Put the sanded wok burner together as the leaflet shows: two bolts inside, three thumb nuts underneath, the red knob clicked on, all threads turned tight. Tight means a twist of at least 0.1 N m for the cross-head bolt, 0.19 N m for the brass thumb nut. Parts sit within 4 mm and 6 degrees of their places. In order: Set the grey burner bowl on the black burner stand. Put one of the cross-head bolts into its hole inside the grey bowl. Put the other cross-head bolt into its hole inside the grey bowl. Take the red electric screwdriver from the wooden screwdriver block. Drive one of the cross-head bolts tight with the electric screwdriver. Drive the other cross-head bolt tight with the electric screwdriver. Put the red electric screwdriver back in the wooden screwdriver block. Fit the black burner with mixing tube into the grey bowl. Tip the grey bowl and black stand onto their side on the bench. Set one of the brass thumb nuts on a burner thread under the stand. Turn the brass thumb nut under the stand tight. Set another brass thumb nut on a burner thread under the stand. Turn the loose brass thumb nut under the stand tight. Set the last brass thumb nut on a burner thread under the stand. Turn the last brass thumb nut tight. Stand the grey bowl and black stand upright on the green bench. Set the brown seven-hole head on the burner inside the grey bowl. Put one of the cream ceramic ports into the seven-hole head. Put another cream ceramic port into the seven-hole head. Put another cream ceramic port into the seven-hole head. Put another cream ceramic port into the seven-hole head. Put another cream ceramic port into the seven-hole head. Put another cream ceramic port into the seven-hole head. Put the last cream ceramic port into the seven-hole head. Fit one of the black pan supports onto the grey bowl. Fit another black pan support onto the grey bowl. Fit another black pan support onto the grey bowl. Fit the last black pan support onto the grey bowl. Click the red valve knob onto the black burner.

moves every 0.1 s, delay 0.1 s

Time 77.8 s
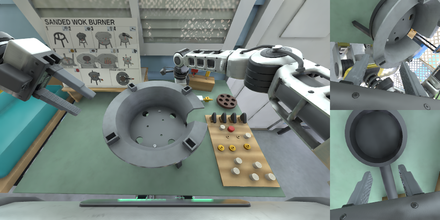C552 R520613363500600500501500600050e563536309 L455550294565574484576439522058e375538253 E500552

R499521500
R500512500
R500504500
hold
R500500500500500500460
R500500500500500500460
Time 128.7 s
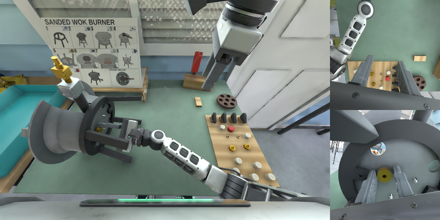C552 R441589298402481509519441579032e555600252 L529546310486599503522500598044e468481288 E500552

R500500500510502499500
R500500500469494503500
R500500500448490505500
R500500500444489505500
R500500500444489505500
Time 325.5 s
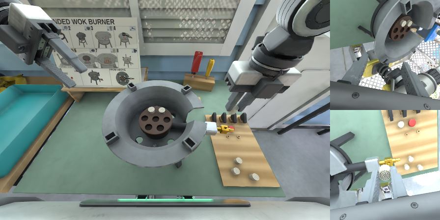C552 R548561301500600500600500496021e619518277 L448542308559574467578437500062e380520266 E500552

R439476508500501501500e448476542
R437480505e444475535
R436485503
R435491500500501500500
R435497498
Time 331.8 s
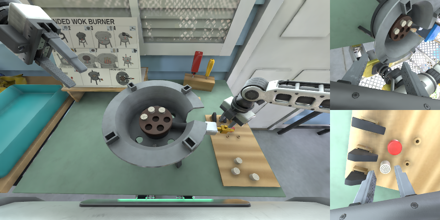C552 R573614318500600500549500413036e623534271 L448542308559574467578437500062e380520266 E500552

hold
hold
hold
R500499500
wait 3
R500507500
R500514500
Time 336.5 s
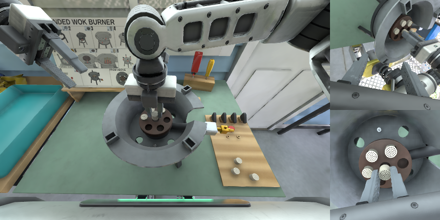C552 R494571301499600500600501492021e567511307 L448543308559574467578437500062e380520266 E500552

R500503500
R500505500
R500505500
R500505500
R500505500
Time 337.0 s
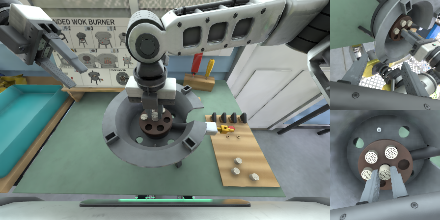C552 R494573301499600500600501492021e567511307 L448543308559574467578437500062e380520266 E500552

R501505500
R500505500
R500505500
R500505500
hold
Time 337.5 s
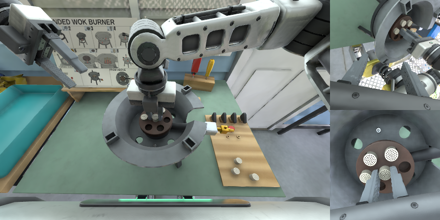C552 R495575301499600500600501492021e566513307 L448543308559574467578437500062e380520266 E500552

R500501500
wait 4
R500501500
hold
hold
R500501500500500500510
R500501500500500500506
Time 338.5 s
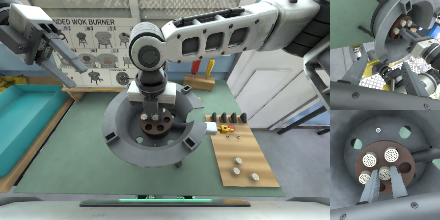C552 R495576301499600500600501492025e566513307 L448543308559574467578437500062e380520266 E500552

hold
hold
R500497499
R500486500
R501475500500500500509
R508471500
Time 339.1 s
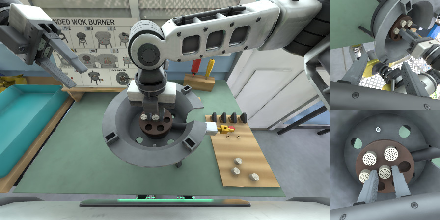C552 R495574301499600500600501492027e567512307 L448543308559574467578437500062e380520266 E500552

R518472499499499500500
R536478497498499500500e536491490
R551484495498499500500e551494484
R561492493497499500500
R564498492496499500500
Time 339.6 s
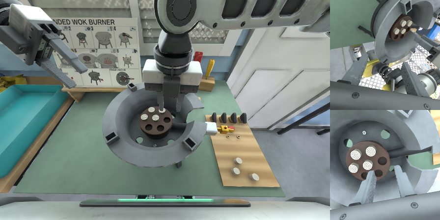C552 R509561300499600498600501493036e582507302 L448543308559573467578437500062e380520266 E500552

R565505490496499499500
R564509488496499499500
R562514486495499500500
R561518485495499500500
R559525484495499499500
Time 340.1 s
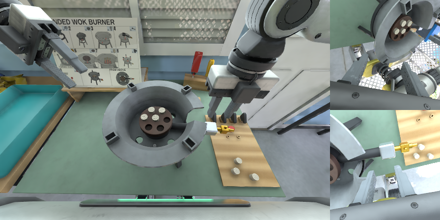C552 R542563294498600491600501495036e613515283 L448543308559573467578437500062e380520266 E500552

R555531482496498499500
R549538480496498499500
R542544480496499499500
R532552482496499499500
R523557485497499500500
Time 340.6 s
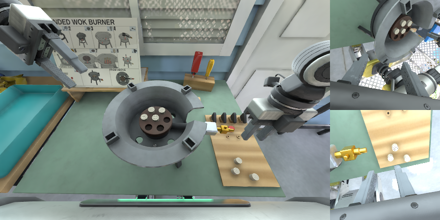C552 R570581285499599483600501498036e630527253 L448543308559573467578437500062e380520266 E500552

R514557489498499500500
R507553493498500499500
R503543497
R501531499500500500500e498503511
R500516500e499500506
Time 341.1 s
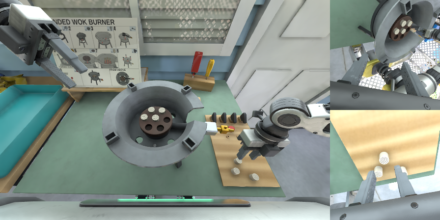C552 R577610279500598479600500498036e631533249 L448543308559574467578437500062e380520266 E500552

hold
hold
hold
R499506499
R499513499
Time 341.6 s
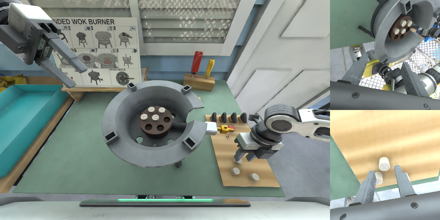C552 R577614279500598479600500499036e631532250 L448542308559574467578437500062e380520266 E500552

R500516500
R501514500
R500508500
hold
hold
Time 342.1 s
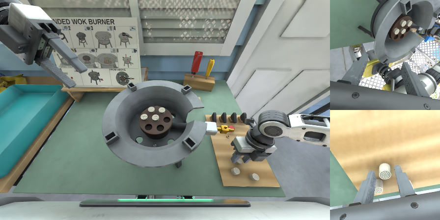C552 R577620279500598479600500499036e630534253 L448542308559574467578437500062e380520266 E500552

R500500500500500500464
hold
hold
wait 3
R500487500
R500472500
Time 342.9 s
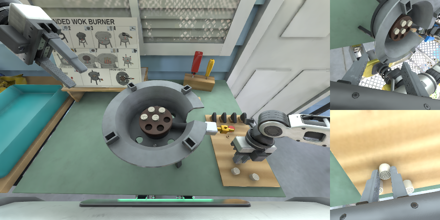C552 R577620279500598479600500499021e630534253 L448542308559574467578437500062e380520266 E500552

R498456501
R495446501500501500500
R490441502
R485439503
R479440505499501500500
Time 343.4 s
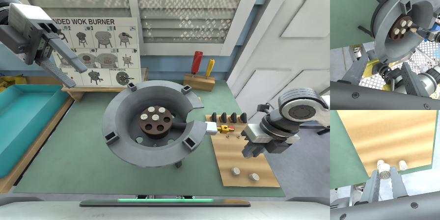C552 R575596280499598480600500498021e631530247 L448542308559574467578437500062e380520266 E500552

R473443507e491483533
R465448509499501500500
R459453511
R453459513499501500500
R448465514
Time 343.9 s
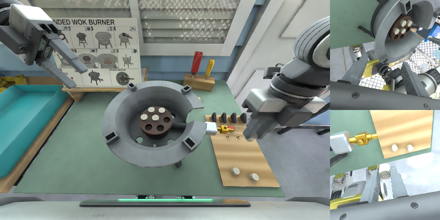C552 R559568284499598479600500496021e625521266 L448543308559574467578437500062e380520266 E500552

R444472516500502501500e456473550
R441480517e452475545
R440489518e447481541
R439498518500501501500
R440508519
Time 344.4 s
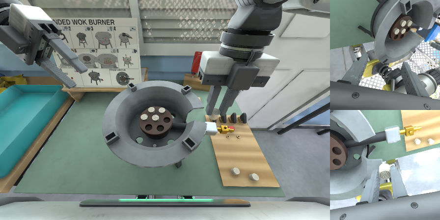C552 R530554292499598479600500494021e601508292 L448543308559574467578437500062e380520266 E500552

R444516518500501501500
R458525515
R473530510501501500500
R487530505
R496527502
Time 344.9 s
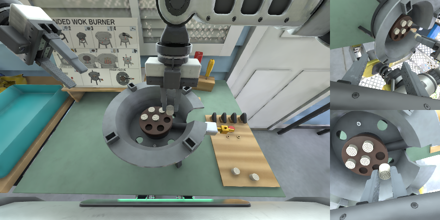C552 R505563300499598479600500493021e578510304 L448543308559574467578437500062e380520266 E500552

R500516501500500501500
R501506500
hold
hold
hold
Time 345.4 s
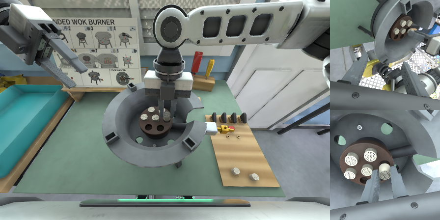C552 R504571300498598479600501493021e577514306 L448543308559574467578437500062e380520266 E500552

R500502500e498498500
R500504500e499499500
R500505500e499500500
R500505500
R500504500
R500505500
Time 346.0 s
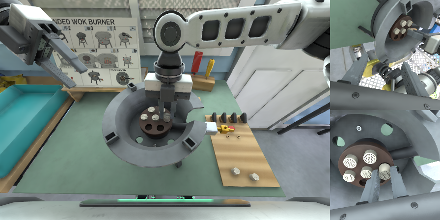C552 R504572300498598479600500492021e577514305 L448543308559574467578437500062e380520266 E500552

R500505500
R500505500
R500504499
R500504499
R500503500
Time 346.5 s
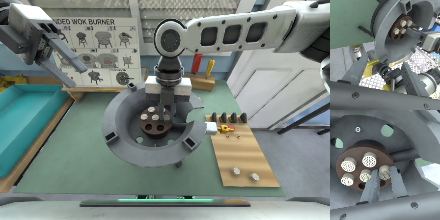C552 R504575300498598479600501493021e577516306 L448542308559574467578437500062e380520266 E500552

hold
hold
R500500500500500500510
R500500500500500500506
hold
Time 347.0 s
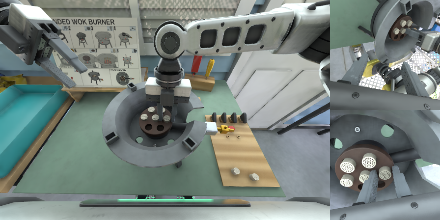C552 R504576300498598479600500493031e577516306 L448543308559574467578437500062e380520266 E500552

hold
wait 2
R500498500
R500487500
R501474500500500500509
R508467500500501500500
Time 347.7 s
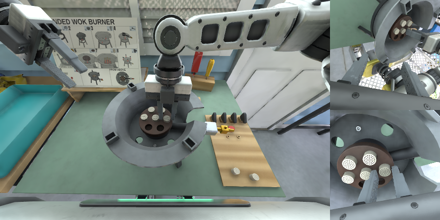C552 R504572300498598479600500493027e577515306 L448543308559574467578437500062e380520266 E500552

R518468500500502500500
R535478498500504500500
R550489496500505500500
R559501493500507500500e556504471
R561510491500508500500e557509464
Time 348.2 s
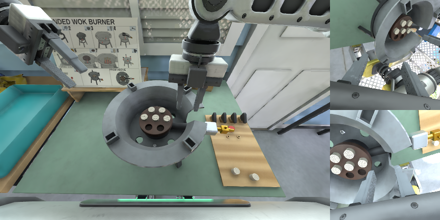C552 R521560299496598479599501486036e591510299 L448543308559573467578437500062e380520266 E500552

R561518488500508499500e554515459
R559524485499508499500e552520453
R556528483499509499500e547522448
R554531480500509499500e541522442
R551534478500509499500
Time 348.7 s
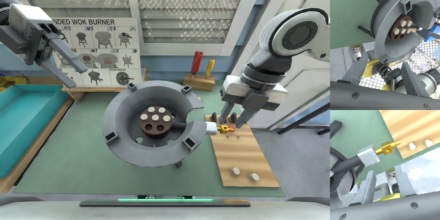C552 R552572292493598480596501470036e619519276 L448543308559573467578437500062e380520266 E500552

R548537476500509500500
R544540474500509500500
R541541472500509499500
R537543470500508499500
R533544469500506499500
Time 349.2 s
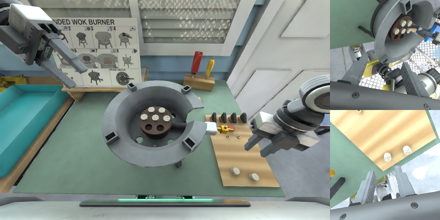C552 R576593278490598482589501455036e632529241 L448543308559573467578437500062e380520266 E500552

R525540470500505499500
R518534474500504500500e496498470
R510528484500502500500e498500486 Le500502501
R504521493
R501511499
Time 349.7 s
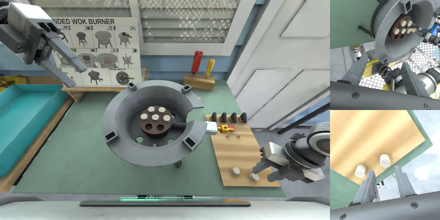C552 R586612265489598482586501449036e631529221 L448542308559574467578437500062e380520266 E500552

hold
hold
hold
R500507500
R500514500
R500516500
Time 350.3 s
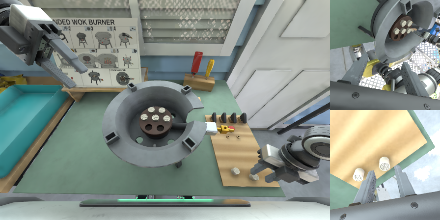C552 R586615265489598482586500449036e632529223 L448543308559574467578437500062e380520266 E500552

R500513500
R500508500
hold
hold
R500500500500500500464
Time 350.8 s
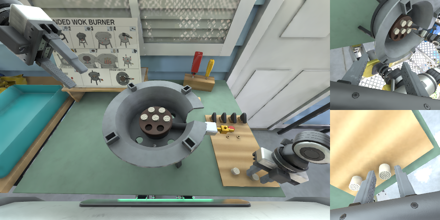C552 R586620265489598482586500449036e632529227 L448543308559574467578437500062e380520266 E500552

hold
hold
hold
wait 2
R500487500
R499473502
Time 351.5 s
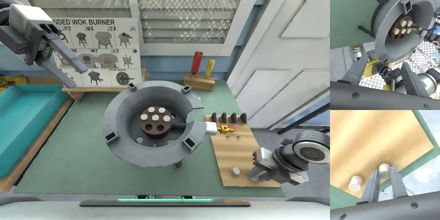C552 R587620265489598482586500449020e632529227 L448543308559574467578437500062e380520266 E500552

R496460508500499500500
R492453517500497500500
R486450525500495500500
R480451531500495500500
R473454533499494500500
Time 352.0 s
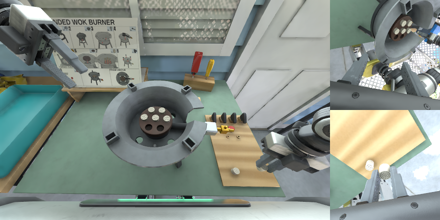C552 R583599272490598482588501452020e632529226 L448543308559574467578437500062e380520266 E500552

R468456533499493500500
R464458532500493500500
R460460529500493500500e485481563
R456462525500493501500e478477563 Le501499500
R453464523500493500500e473477559
